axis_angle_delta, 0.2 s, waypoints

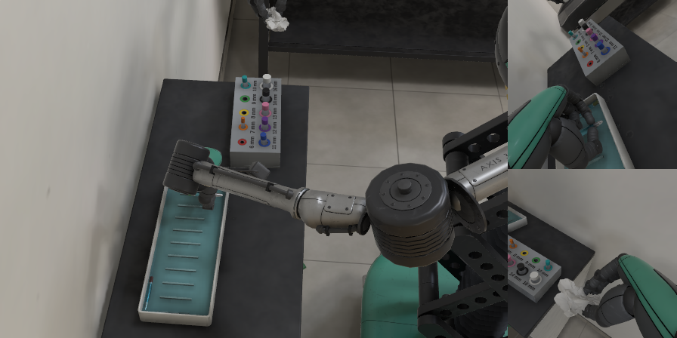R 506 -244 119, -9 36 -93, 96 26 1, 8, tips 10 29 125, 24 52 126, 9 52 128, -10 43 56, -22 42 51. L 558 154 24, 0 -1 -100, -8 100 -1, 0, tips 17 -36 106, 19 -55 108, 7 -44 67, -10 -42 60, -22 -40 54. Base. Camera 385 897 960, 9 -65 -75, -99 -13 0

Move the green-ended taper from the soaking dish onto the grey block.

right position: 0.0 0.0 0.0; gripper: 0.0; thumb: 0.6 2.0 -0.5; index: -0.2 -0.8 -0.3; middle: -0.3 -1.2 -0.6; ring: 0.0 0.0 -0.1; little: 0.0 0.0 0.0
left position: -0.5 -2.5 3.5; rotation: 0.01 0.00 1.00 24.1; thumb: 0.0 -0.2 -0.1; index: 0.0 0.3 -0.2; middle: 0.0 0.0 0.0; ring: 0.0 0.0 0.0; little: 0.0 0.0 0.0
base: 0.1 0.0 0.0
